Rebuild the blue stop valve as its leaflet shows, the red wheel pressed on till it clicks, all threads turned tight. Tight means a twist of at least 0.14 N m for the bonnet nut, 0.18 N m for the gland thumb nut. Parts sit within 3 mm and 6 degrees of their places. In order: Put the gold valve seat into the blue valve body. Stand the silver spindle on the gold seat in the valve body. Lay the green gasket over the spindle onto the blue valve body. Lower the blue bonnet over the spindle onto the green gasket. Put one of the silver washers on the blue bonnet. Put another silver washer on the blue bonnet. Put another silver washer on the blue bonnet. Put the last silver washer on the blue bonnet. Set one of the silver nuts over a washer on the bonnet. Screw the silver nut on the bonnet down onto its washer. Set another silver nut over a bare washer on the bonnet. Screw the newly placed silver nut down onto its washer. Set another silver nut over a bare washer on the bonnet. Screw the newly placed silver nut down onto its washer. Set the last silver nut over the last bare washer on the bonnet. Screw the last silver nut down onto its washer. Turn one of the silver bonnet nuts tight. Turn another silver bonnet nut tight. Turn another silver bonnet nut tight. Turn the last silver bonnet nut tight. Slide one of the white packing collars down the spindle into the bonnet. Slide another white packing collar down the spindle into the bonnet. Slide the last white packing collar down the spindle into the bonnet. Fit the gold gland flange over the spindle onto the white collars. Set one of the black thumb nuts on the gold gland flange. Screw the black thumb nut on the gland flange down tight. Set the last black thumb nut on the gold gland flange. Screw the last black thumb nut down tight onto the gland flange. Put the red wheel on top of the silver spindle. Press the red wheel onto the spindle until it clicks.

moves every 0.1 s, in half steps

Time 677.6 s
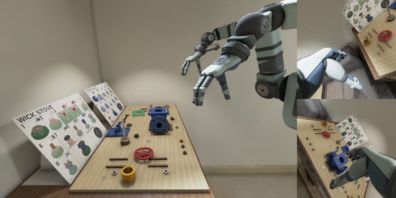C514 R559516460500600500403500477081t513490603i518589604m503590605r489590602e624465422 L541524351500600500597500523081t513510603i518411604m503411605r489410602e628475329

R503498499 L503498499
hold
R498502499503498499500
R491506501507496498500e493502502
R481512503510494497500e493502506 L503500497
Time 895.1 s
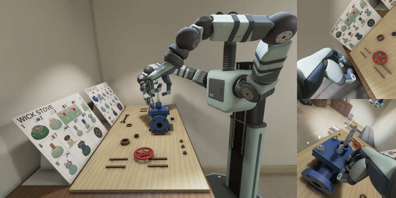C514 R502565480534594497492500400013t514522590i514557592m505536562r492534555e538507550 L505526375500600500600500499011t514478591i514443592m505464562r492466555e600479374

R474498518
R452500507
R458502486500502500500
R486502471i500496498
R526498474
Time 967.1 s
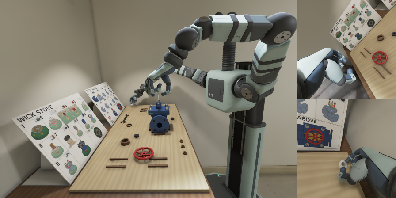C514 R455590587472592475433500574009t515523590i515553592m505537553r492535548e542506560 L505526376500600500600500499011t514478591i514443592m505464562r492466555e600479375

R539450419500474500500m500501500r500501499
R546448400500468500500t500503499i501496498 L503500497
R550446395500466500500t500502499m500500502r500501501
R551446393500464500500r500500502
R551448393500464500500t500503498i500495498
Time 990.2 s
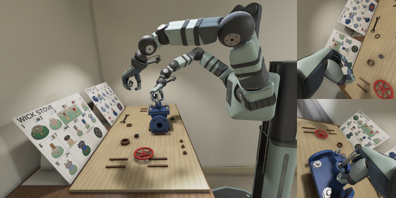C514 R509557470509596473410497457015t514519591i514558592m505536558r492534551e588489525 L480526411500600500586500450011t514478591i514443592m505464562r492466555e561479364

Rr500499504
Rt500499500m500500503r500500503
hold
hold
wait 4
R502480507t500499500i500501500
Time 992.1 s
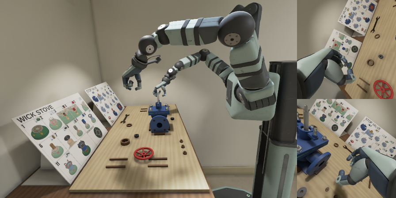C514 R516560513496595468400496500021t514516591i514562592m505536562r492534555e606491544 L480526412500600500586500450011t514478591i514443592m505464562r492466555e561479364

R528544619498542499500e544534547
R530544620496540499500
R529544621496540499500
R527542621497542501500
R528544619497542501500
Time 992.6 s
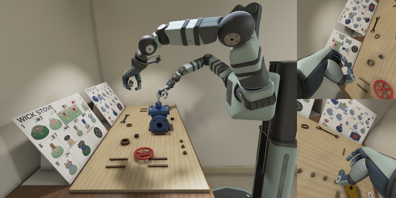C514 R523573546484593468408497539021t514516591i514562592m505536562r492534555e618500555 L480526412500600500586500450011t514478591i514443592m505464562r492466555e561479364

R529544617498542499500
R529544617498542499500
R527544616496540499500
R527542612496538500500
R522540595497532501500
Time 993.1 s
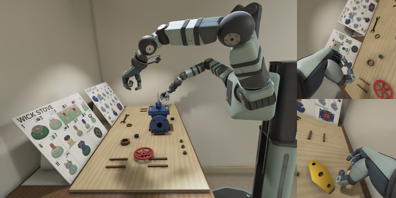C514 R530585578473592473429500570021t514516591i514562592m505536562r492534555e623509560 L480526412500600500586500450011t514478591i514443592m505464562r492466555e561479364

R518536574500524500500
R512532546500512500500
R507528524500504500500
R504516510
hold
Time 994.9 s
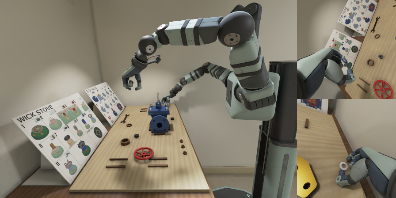C514 R532598587471593475434500576021t514516591i514562592m505536562r492534555e621517562 L480526412500600500586500450011t514478591i514443592m505464562r492466555e561479364

R501512496
hold
Ri500501500
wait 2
Rt500504500i500496500
R503500499t500505500i500495500
hold
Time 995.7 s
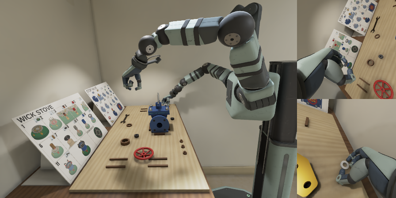C514 R532599587471593475434500575016t514519590i514559591m505536562r492534555e620517563 L480526412500600500586500450011t514478591i514443592m505464562r492466555e561479364

Rt500503500i500495500
R501500498i501495500
Rt500502500i501495500
Rt500503500i500495500
Rt500500499i500499500
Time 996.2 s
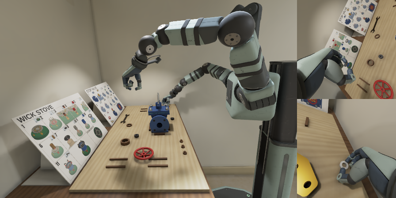C514 R532599587471593475434500576011t514521591i515553592m505536562r492534555e620517563 L480526412500600500586500450011t514478591i514443592m505464562r492466555e561479364

Rt500502499i500498498m500500499r500500499
Rt500503499i501498498m500500497r500500497
Ri500497499
Rm500500497
Rm500500497r500500498
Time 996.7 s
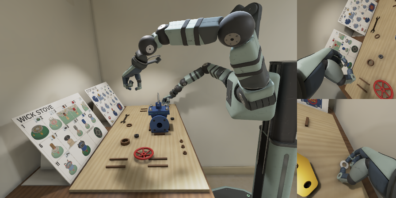C514 R532599587471593475434500576010t515523590i515554592m505536558r492534552e620517563 L480526412500600500586500450011t514478591i514443592m505464562r492466555e561479364

Rt500502499i501495498r500500498
Rt500503499m500500497r500500498
R503490499i501494498r500500498
R503474499m500500498r500500498
R498456493502498501500t499502499i500496499m500501498r500501498
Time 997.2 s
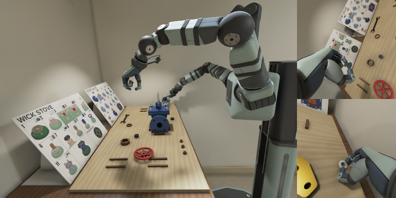C514 R532596587472593475434500575010t515523591i515553592m506537555r492534549e621516562 L480526412500600500586500450011t514478591i514443592m505464562r492466555e561479364

R498446484503494499500t499501499i500498499m500501500r500501499
R493444458501486498500m500500501r500501501
R485446425500476500500m500500502
R480446399500466500500m500500502r500500502
R476444387500462500500
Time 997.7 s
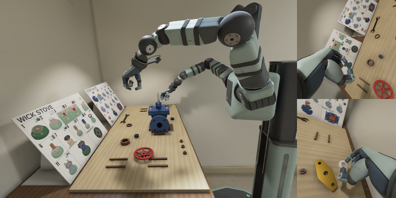C514 R528581569478593470420500560010t514523590i515554592m505537556r492535550e623508560 L480526412500600500586500450011t514478591i514443592m505464562r492466555e561479364

R476442383500462500500
R474440382500460500500
R476442383500460500500e470468477
R476442383500460500500e467470474
R476442383498462499500e461468469
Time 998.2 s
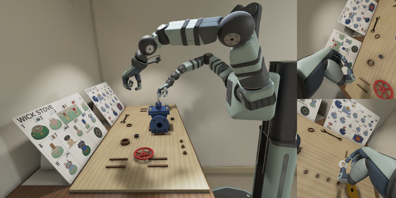C514 R521566537490593465404500527010t514523590i515554592m505537557r492535550e618498554 L480526412500600500586500450011t514478591i514443592m505464562r492466555e561479364

R474442382498462499500e456466463
R474442382500460500500e453468460
R476442383500460500500e451472457
R476442383500460500500e448476451
R476442383500462500500e445480448
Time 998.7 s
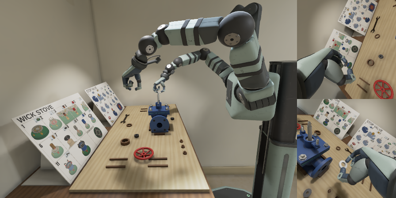C514 R514550504504593464401500489010t514523590i515554592m505537557r492535550e606490543 L480526412500600500586500450011t514478591i514443592m505464562r492466555e561479364

R475444385500462500500
R475444385500462500500
R477452394498464499500
R482468409498472499500
R487490435500482500500
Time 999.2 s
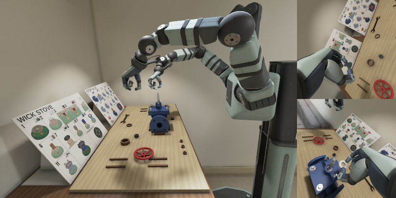C514 R508538476516593467409501459010t514523590i515554592m505537557r492535550e592486527 L479526411500600500586500450011t514478591i514443592m505464562r492466555e561479364

R492512460499492502500
R498520482
hold
hold
R502498501
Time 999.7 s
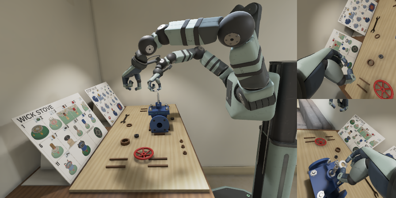C514 R507541472516593467409501458010t514523590i515554592m505537557r492535550e589487524 L480526412500600500586500450011t514478591i514443592m505464562r492466555e561479364

hold
hold
hold
hold
R505500504
R507500505
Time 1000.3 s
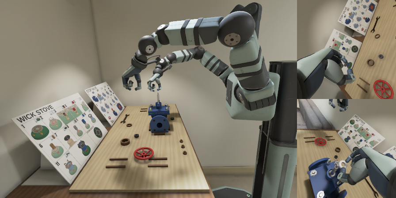C514 R507541472516593467409501458010t514523590i515554592m505537557r492535550e589487524 L480526411500600500586500450011t514478591i514443592m505464562r492466555e561479364

hold
hold
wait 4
R509498495503500503500
R513498490506500507500
R513498490506500507500
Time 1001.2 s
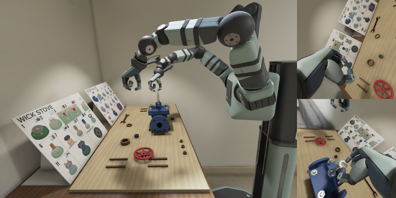C514 R508541471514594469409499458010t514523590i515554592m505537557r492535550e590486524 L479526411500600500586500450011t514478591i514443592m505464562r492466555e561479364

R512498492505500504500
R508502497
hold
R502508501
R502510501
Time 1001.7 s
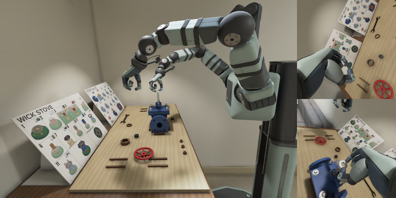C514 R509542470512595471409499458010t514523590i515554592m505537557r492535550e591485523 L479526411500600500586500450011t514478591i514443592m505464562r492466555e561479364

R504514501
R504518501
R504522501
R504524501
R502528501
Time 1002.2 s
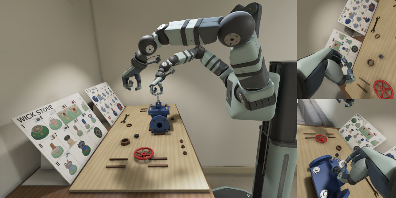C514 R509548470512595471409499458010t514523590i515554592m505537557r492535550e589487524 L480526411500600500586500450011t514478591i514443592m505464562r492466555e561479364

R503532499
R504530500
R504524501
R504520501
R502516501
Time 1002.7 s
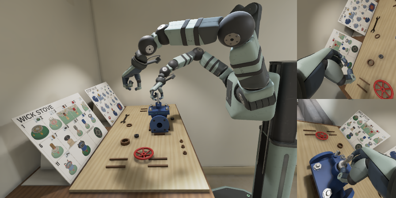C514 R509555470512595471409499458010t514523590i515554592m505537557r492535550e587489525 L480526411500600500586500450011t514478591i514443592m505464562r492466555e561479364

Rt501500499
hold
Rt501502499i501496499
hold
Rt500501500i500497499
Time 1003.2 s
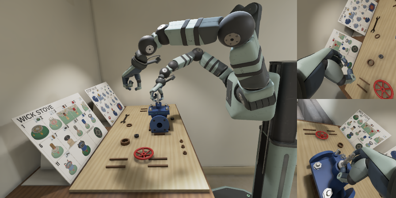C514 R509556470512595471409499458010t515523590i515553592m505537557r492535550e587490525 L480526411500600500586500450011t514478591i514443592m505464562r492466555e561479364

R504500501i500499499
R504502501t500499499i500500499
Ri500501499
R502502501t500498500i500501500
Rt499497500i499504500m500500501r500500501
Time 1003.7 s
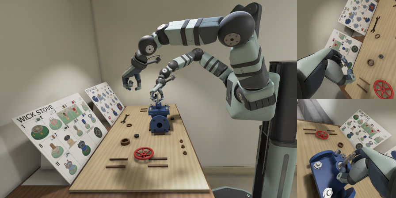C514 R509557470512595471409499458011t515522590i515554591m505537557r492535550e587490525 L480526411500600500586500450011t514478591i514443592m505464562r492466555e561479364

Rt499494500i499507500m500499503r500499503
R504500501t499496500m500499504r500499504
Rt499498500m500500504
Rr500500502
Rm500500502
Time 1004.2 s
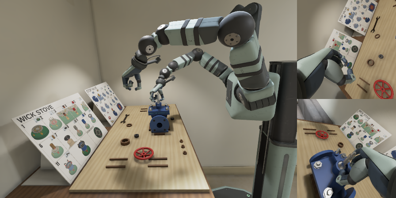C514 R509557470512595471409499458019t514517590i514561591m505537561r492534555e587490525 L480526411500600500586500450011t514478591i514443592m505464562r492466555e561479364

R502496501r500500501
R501488503
R502478507
R501474509
R502478507
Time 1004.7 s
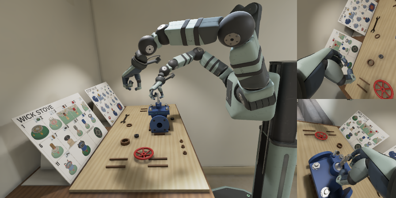C514 R508553472512595471409499458019t514517590i514561591m505536562r492534555e588489525 L480526411500600500586500450011t514478591i514443592m505464562r492466555e561479364

R503488503
hold
R502498501
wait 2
Rt500499504i500503505m500500504
Rt501492511i501512512m499504519
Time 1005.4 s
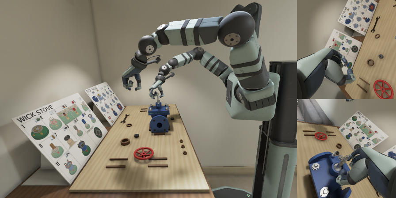C514 R508552472512595471409499458021t513516592i514563594m505536565r492534555e588489525 L480526411500600500586500450011t514478591i514443592m505464562r492466555e561479364

Rt500481514i501522513m498522536
Rt500477510i503523507m499541537
Rt499481503i505512502m500544524
Ri505506499m502532507
Rt499495499m502518500
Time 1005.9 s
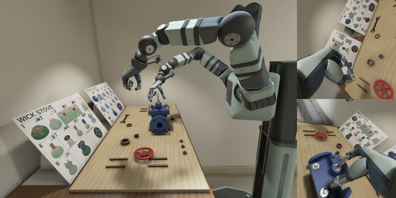C514 R508552472512595471409499458081t513491604i519588605m505583606r492534555e588489525 L480526411500600500586500450011t514478591i514443592m505464562r492466555e561479364

Rm501509499
hold
R503496503t500502501i500498501m500498500
R502480507t500506501i500495501m500493500
R500468515500502500500t500509501i500492501m500490500
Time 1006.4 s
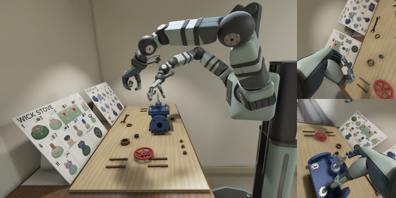C514 R508550473512595471409499458080t513492604i519585605m505585605r492534555e589488525 L479526411500600500586500450011t514478591i514443592m505464562r492466555e561479364

R508482535503512499500t500511501i500490500m500489500
R515506560507526498500t500509500i500490500m500495500
R521526582510538497500t500506500i501496500m500495500
R526538597510546496500t500503499i501497500m500496500e534498535
R528544604510550496500t500497500i500497500
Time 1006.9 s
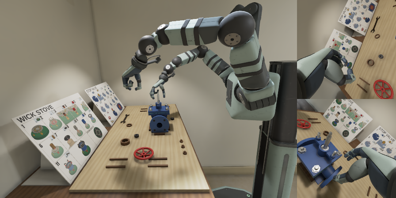C514 R512555493506596474401503488058t513504605i520575605m505575605r492534555e597485531 L480526411500600500586500450011t514478591i514443592m505464562r492466555e561479364

R527546605512550496500t501518499i499486499m500487498r500500498
R527546605512550496500t500501499i500499500m500499500r500499500
R528546604512550496500t500496498m500502500r500500501
R528546604512550496500t499492499m500506501r500500501
R527546605512552496500t500498500i500502500m500502501
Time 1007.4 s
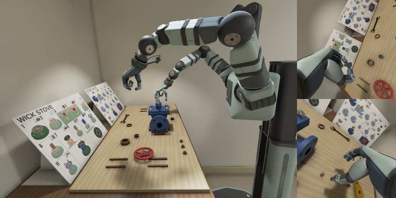C514 R519568522500599484407506536056t513504605i520573605m505573605r492534556e603486537 L480526411500600500586500450011t514478591i514443592m505464562r492466555e561479364

R525546605512552496500t500501500i500501500m500501500
R526548603513550494500
R526546603513550494500
R525544600512550496500e474528507
R523540589510544497500
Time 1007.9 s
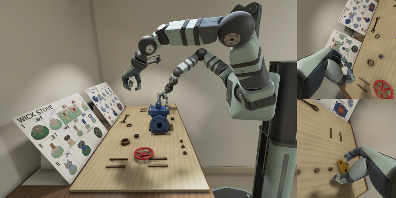C514 R526581551499600495434503575055t513505605i520573605m505573605r492534556e599490538 L480526411500600500586500450011t514478591i514443592m505464562r492466555e561479364

R519536576508538497500
R515524553507526498500
R511514532505516498500
R506506517503510499500
R504504510
